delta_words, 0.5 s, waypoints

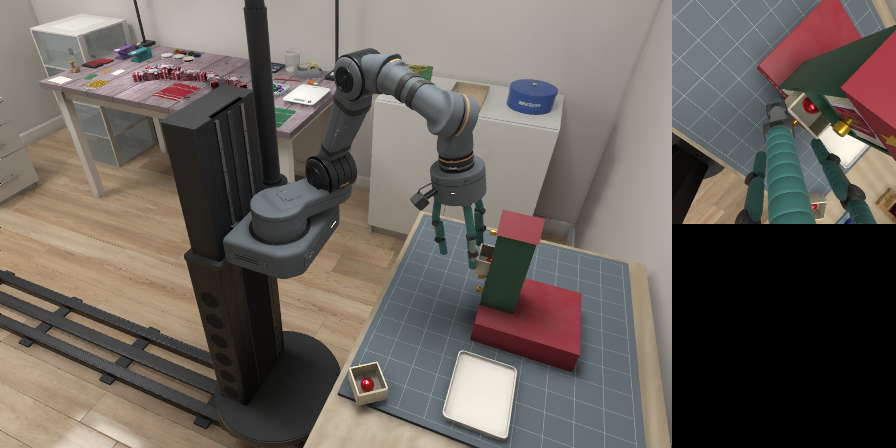R 269 634 741, 22 97 -9, 89 -24 -39, 75. Base. Camera 804, 0 61 79, 100 0 0

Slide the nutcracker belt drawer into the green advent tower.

R left 3 down 12 away 2 tipnear 3 tipright 6 close 39
